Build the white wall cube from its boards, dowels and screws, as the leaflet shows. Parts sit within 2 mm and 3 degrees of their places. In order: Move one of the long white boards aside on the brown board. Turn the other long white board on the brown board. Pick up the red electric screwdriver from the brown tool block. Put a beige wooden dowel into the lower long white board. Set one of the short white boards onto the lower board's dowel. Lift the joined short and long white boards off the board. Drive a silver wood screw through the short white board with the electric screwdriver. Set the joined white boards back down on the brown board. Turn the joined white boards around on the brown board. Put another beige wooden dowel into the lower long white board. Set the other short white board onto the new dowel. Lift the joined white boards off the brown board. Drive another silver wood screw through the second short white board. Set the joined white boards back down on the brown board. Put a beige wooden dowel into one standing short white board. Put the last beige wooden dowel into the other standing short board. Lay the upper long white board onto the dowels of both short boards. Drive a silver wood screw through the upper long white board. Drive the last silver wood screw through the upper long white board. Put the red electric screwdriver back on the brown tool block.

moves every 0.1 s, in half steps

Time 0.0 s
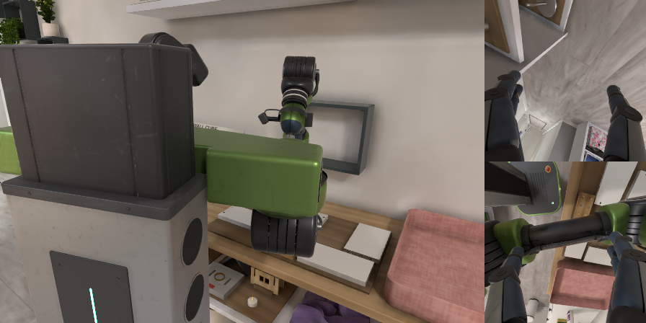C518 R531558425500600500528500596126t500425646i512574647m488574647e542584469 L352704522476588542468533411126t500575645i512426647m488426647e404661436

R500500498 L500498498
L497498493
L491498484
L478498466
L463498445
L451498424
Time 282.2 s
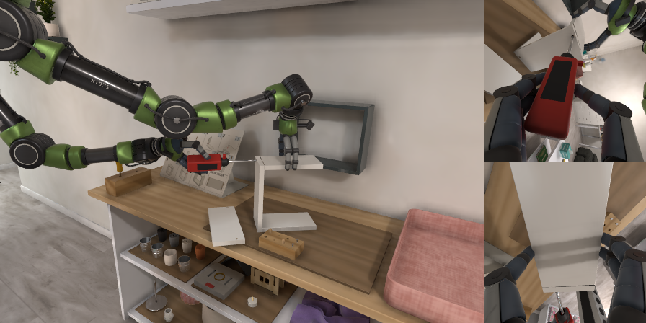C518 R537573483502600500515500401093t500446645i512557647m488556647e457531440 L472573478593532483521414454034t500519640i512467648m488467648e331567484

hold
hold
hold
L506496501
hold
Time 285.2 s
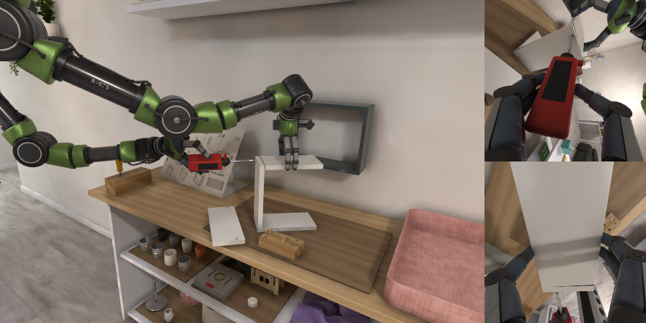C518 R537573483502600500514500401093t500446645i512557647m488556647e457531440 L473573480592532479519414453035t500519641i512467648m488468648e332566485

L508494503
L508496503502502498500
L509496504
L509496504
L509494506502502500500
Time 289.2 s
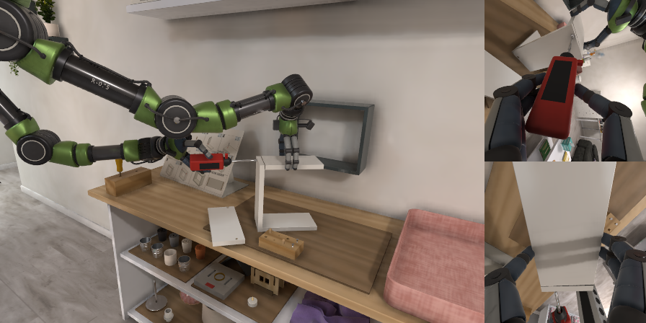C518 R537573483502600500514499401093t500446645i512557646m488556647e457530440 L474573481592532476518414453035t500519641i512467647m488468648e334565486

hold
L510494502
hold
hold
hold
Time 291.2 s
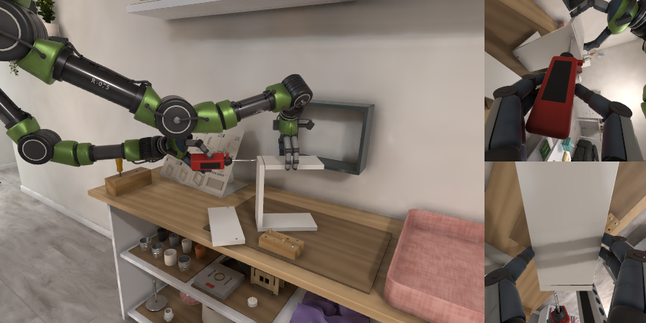C518 R537573483502600500514499401093t500446645i512558646m488556647e457530440 L475573481592532476518414453035t500519641i512467647m488468648e335565487

hold
hold
hold
L508496503502502500500
L507496505502504498500
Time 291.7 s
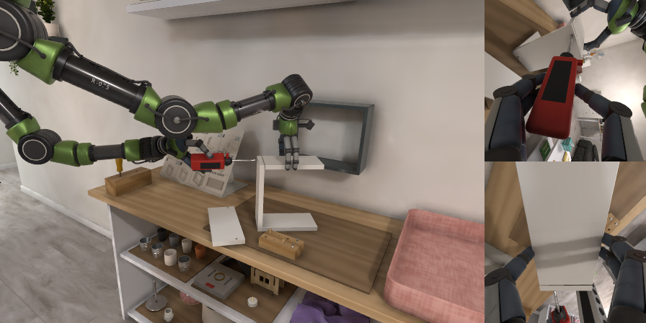C518 R537573483502600500514499401094t500446645i512558646m488556647e457530440 L475573481592532476518414453035t500519641i512467647m488468648e335565487

hold
L507494505504504499500
L507494505
L509494506502504500500
L509494506
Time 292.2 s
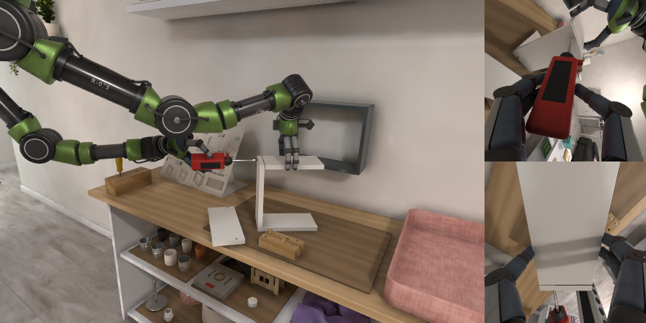C518 R537573483502600500514499401094t500446645i512558646m488556647e457530440 L475573482591532474517414452035t500519641i512467647m488468648e336564488

L509494506502504498500
L507494505504504499500
L507494505504504499500
L507494505
L509494506502504498500
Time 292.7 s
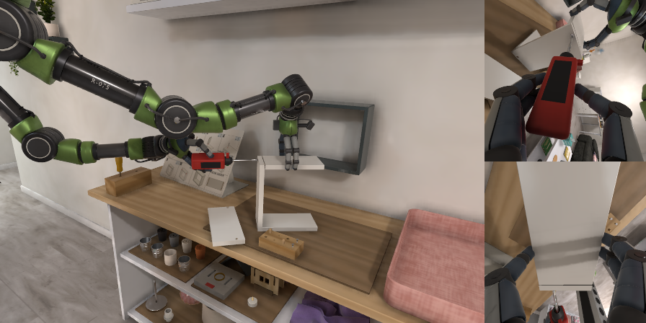C518 R537573483502600500514499401094t500446645i512558646m488556647e457530440 L475573483590532472516414452035t500519641i512467647m488468648e337563488

hold
L509494506504504499500
L507494505504504501500
L507494505
L508494503502504498500
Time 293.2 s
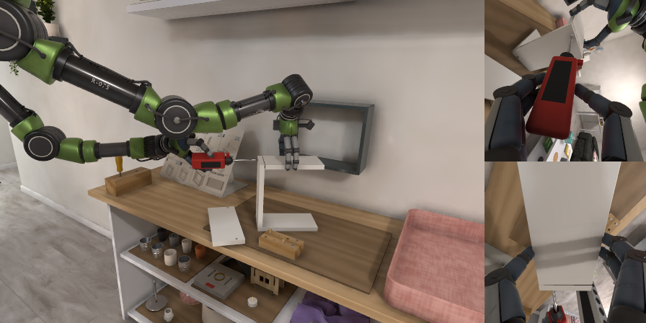C518 R537573483502600500514499401094t500446645i512558646m488556647e457530440 L475573484590532470515414452035t500519641i512467647m488468648e338562489

L509494504502504498500
L509494504
L509494506504504499500
hold
L509494506504504499500
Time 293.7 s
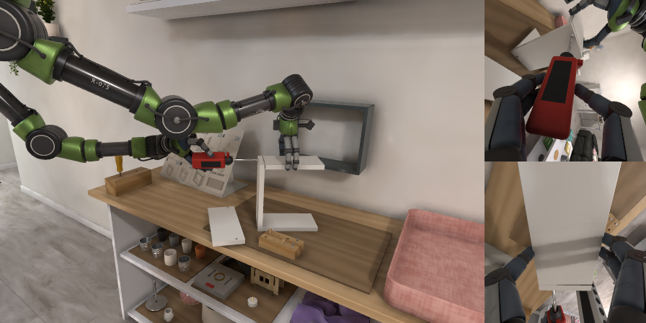C518 R537573483502600500514500401094t500446645i512558646m488556647e457530440 L475573485589532468514414452035t500519641i512467647m488468648e339562490

hold
L509494504
hold
hold
hold
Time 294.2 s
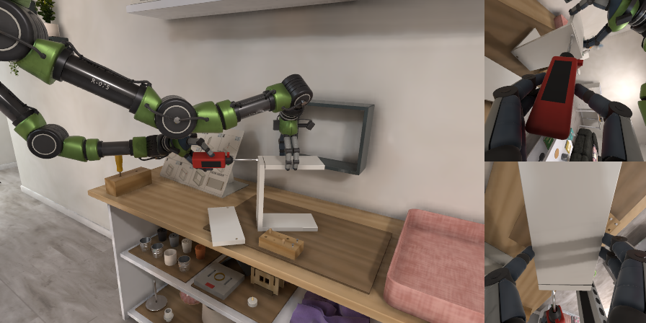C518 R537573483502600500514500401094t500446645i512559646m488556647e457530440 L475573486589532467513413452035t500519641i512467647m488468648e340561491

hold
hold
hold
hold
hold
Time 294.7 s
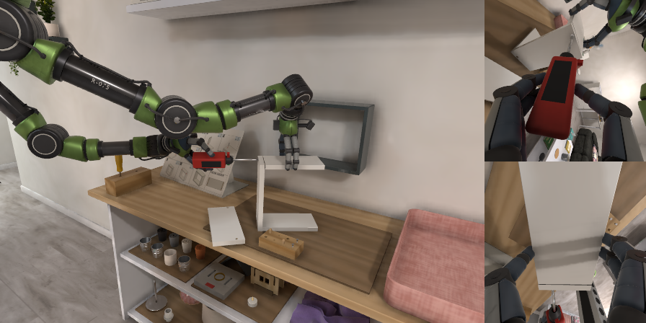C518 R537573483502600500514499401094t500446645i512559646m488556647e457530440 L475573486589532467513414452035t500519641i512467647m488468648e340561491

hold
hold
hold
hold
hold
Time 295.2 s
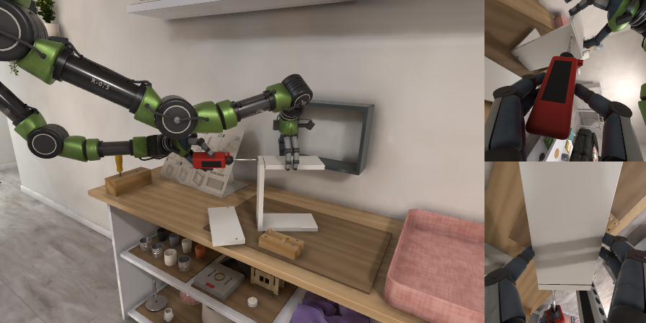C518 R537573483502600500514499401094t500446645i512559646m488556647e457530440 L475573486589532467513414451035t500519641i512467647m488468648e340561491

hold
hold
hold
hold
hold
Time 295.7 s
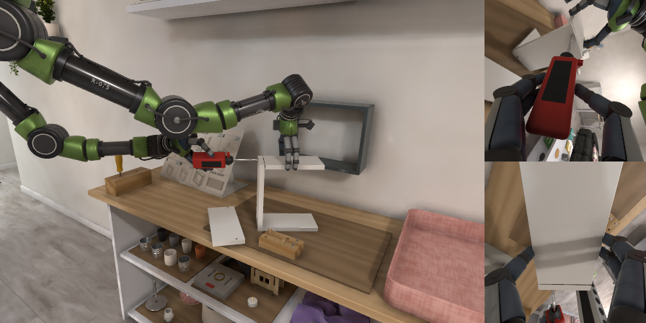C518 R537573483502600500514499401094t500446645i512559646m488556647e457530440 L475573486589532467513414451035t500519641i512467647m488468648e340561491

hold
hold
hold
hold
hold
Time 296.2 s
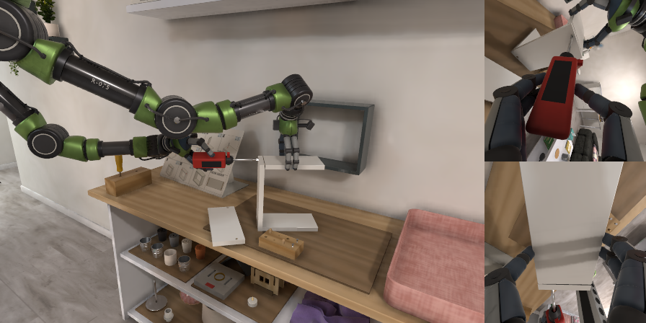C518 R537573483502600500514499401094t500446645i512559646m488556647e457530440 L476573486589532467513414451035t500519641i512467647m488468648e340561491

hold
hold
hold
hold
L506494499502502498500
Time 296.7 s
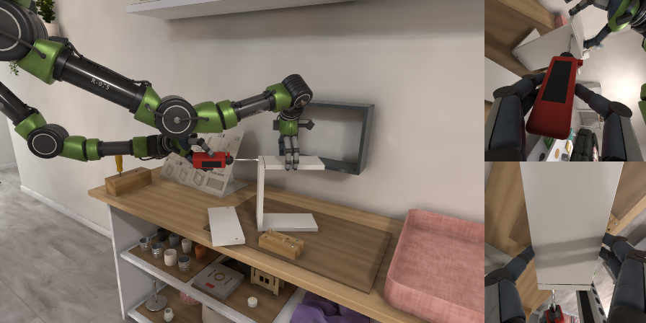C518 R537573483502600500514499401094t500446645i512559646m488556647e457530440 L476573486589532467513414451035t500519641i512467647m488468648e340561491

hold
L508494501
L508494501
L508494501504502499500
L508494501
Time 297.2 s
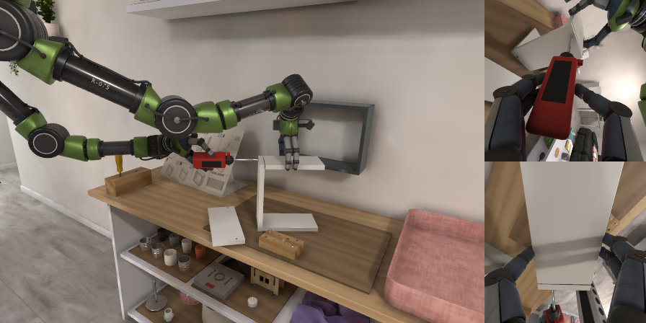C518 R537573483502600500515499401094t500446645i512559646m488556647e457530440 L476573486588532466513413451035t500519641i512467647m488468648e340561491

L508494501
L508494501502502498500
L508494501
L508494501502502500500
L508494501
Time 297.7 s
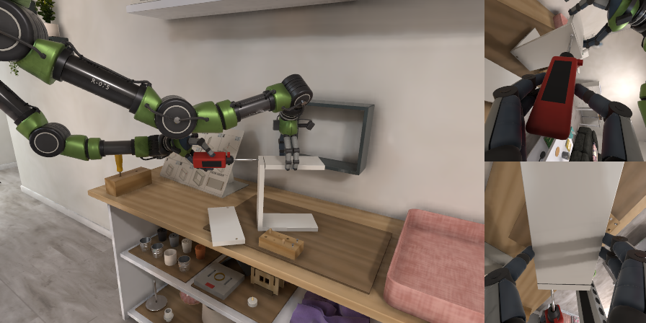C518 R537573483502600500514499401094t500446645i512559646m488556647e457530440 L476573487588532465512413451035t500519641i512467647m488468648e341560492

L508494501504502499500
L508494501504502499500
L508494501
L508494501504502499500
L508494501
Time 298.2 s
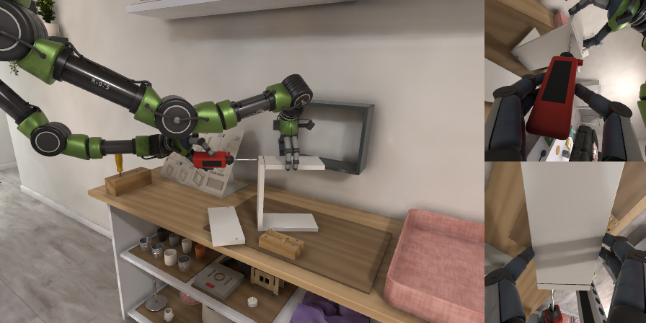C518 R537573483502600500514499401094t500446645i512559646m488556647e457530440 L476573487588532464512414451035t500519641i512467647m488468648e341559493

L510494502502502498500
L510494502502502498500
hold
L508494501504502499500
L508494501
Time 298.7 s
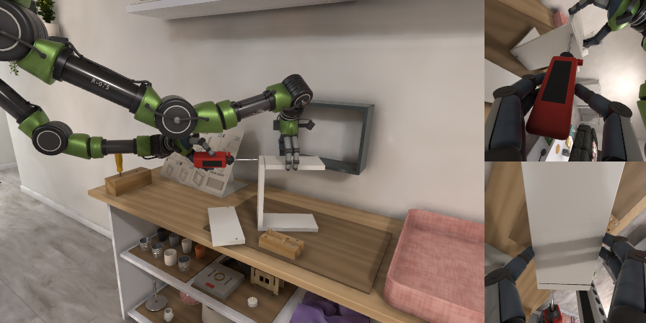C518 R537573483502600500514499401094t500446645i512559646m488556647e457530440 L476573487587532463511413451035t500519641i512467647m488468648e342559493

L510494502504502499500
hold
L510492502
L510492502504502499500
hold
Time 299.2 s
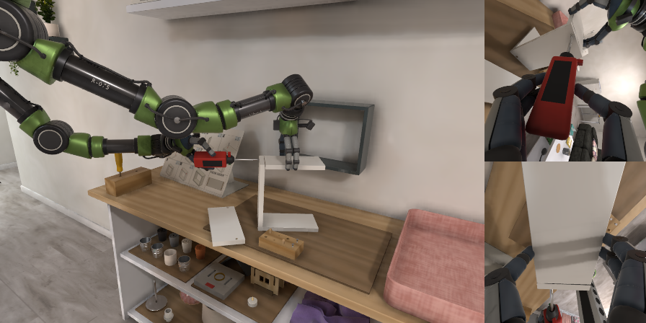C518 R537573483502600500514500401094t500446645i512559646m488556647e457530440 L476573488587532462511413451035t500519641i512467647m488468648e343558494

L508494499
hold
hold
hold
hold
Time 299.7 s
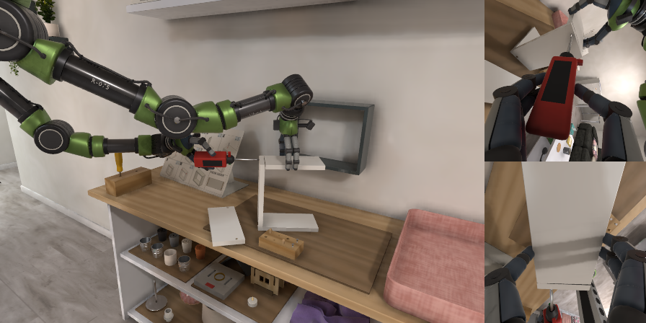C518 R537573483502600500514500401094t500446645i512559646m488556647e457530440 L476573488587532462510414451035t500519641i512467647m488468648e343558494

L508494499502502498500
hold
L510494502
L510494500504502499500
L510494502
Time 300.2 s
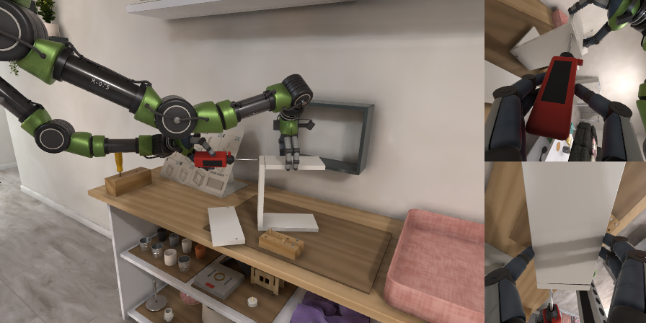C518 R538573483502600500514500401094t500446645i512559646m488556647e457530440 L476573488586532461510413451035t500519641i512467647m488468648e344557494

L510492500504502499500
L510492502
hold
L510494500504502499500
L510494500
